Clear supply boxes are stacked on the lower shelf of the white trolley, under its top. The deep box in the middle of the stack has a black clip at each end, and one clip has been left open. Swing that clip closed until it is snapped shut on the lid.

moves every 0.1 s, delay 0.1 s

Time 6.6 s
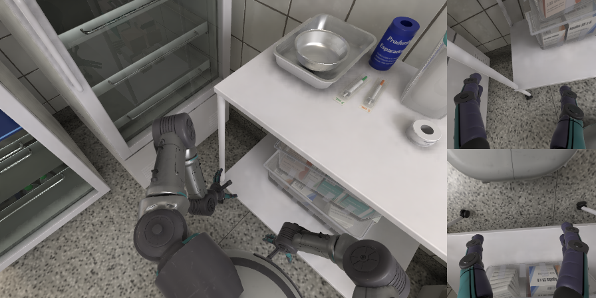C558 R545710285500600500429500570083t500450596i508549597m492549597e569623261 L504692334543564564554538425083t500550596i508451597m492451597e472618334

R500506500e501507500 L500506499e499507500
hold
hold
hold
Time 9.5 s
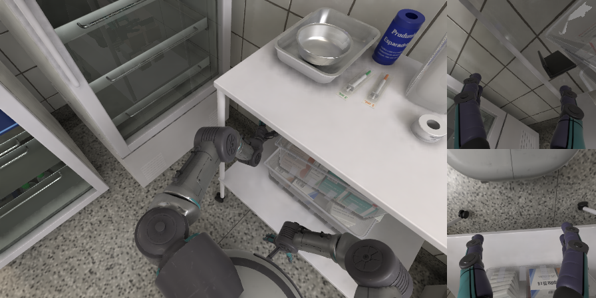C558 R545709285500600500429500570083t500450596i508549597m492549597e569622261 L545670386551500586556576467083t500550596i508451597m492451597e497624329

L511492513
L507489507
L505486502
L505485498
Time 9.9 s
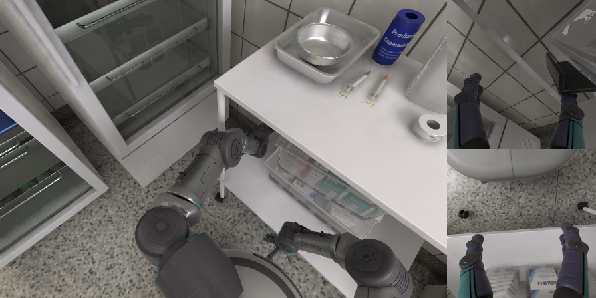C558 R545709285500600500429500570083t500450596i508549597m492549597e569622261 L549666391551500586555576467083t500550596i508451597m492451597e500626327

L506487495
L507490494
L505494496
hold
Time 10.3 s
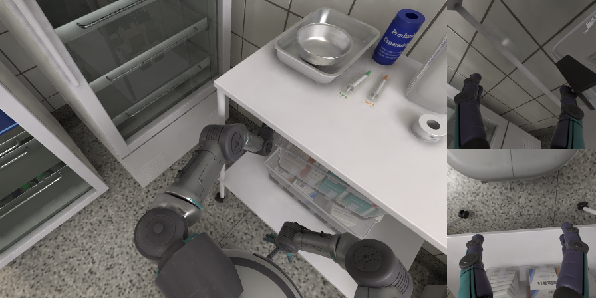C558 R545709285500600500429500570083t500450596i508549597m492549597e569622261 L552661389551500586555576467083t500550596i508451597m492451597e500621328

hold
hold
L491500493
L482499486
L477497478499500501500
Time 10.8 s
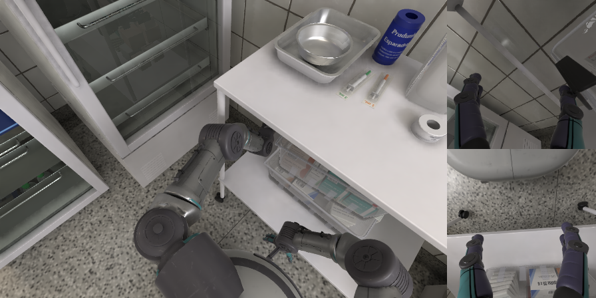C558 R545709285500600500429500570083t500450596i508549597m492549597e569623261 L550661388551500586555576467083t500550596i508451597m492451597e499619329

L475496470497500503500
L472494464495500503500
L470493460494500503500
L470494459494500503500
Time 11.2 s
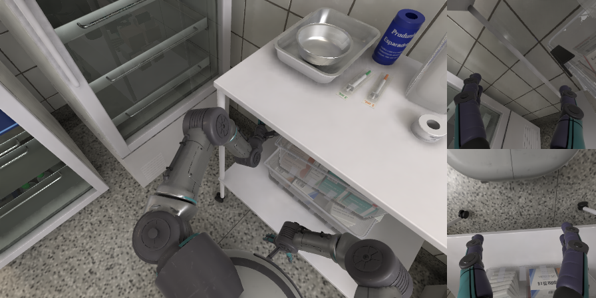C558 R545709285500600500429500570083t500450596i508549597m492549597e569623261 L539659376551505586553577464083t500550596i508451597m492451597e491609332

L472496462495500503500e475488503
L478497471496500503500e482494501
L485498481497500502500
L492499490
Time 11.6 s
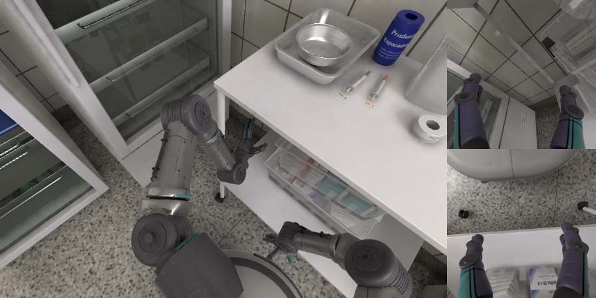C558 R545709285500600500429500570083t500450596i508549597m492549597e569623261 L528658360551514585550576458083t500550596i508451597m492451597e481603333

hold
hold
hold
hold
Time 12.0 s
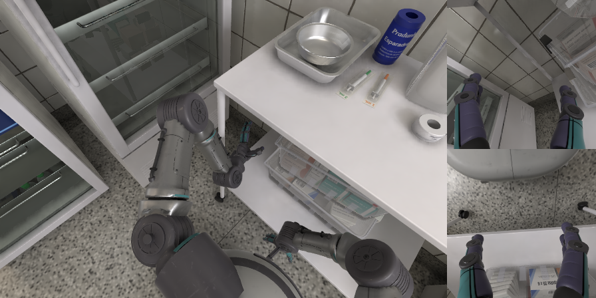C558 R545709285500600500429500570083t500450596i508549597m492549597e569622261 L525657357551516585549576457083t500550596i508451597m492451597e480602333

hold
hold
hold
hold
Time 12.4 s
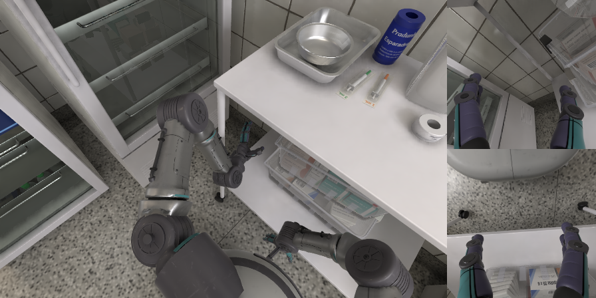C558 R545709285500600500429500570083t500450596i508549597m492549597e569622261 L526657357551516585549576457083t500550596i508451597m492451597e480602333

hold
hold
hold
hold
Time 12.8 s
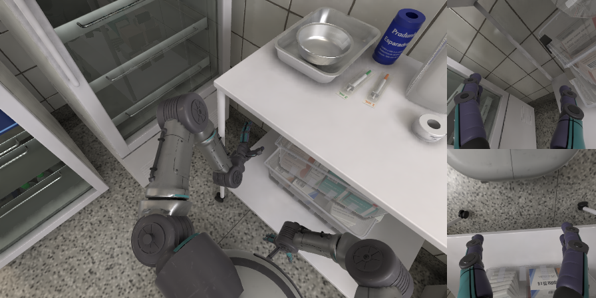C558 R545709285500600500429500570083t500450596i508549597m492549597e569622261 L526657357551516585549576457083t500550596i508451597m492451597e480602333

done
